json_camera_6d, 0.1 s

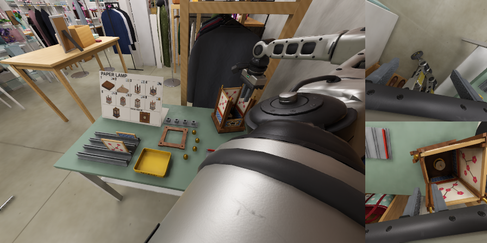R 300 -116 590, 0 71 70, -12 -70 70, 24. L -410 355 -12, 0 71 71, -20 -69 69, 110. Base. Head -50 45. Camera 574, 0 -71 -71
{"right": {"position": [0.300, -0.116, 0.590], "rotation": [-0.992, 0.089, -0.086, -0.123, -0.699, 0.705], "gripper": 0.024}, "left": {"position": [-0.410, 0.355, -0.012], "rotation": [-0.979, 0.145, -0.143, -0.203, -0.692, 0.693], "gripper": 0.110}, "base": [0.000, 0.000, 0.000], "head": [-0.872, 0.784]}

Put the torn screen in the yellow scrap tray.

{"right": {"position": [0.300, -0.085, 0.621], "rotation": [-0.992, 0.089, -0.085, -0.123, -0.700, 0.704], "gripper": 0.024}, "left": {"position": [-0.410, 0.355, -0.012], "rotation": [-0.979, 0.145, -0.143, -0.204, -0.691, 0.693], "gripper": 0.110}, "base": [0.000, 0.000, 0.000], "head": [-0.869, 0.784]}
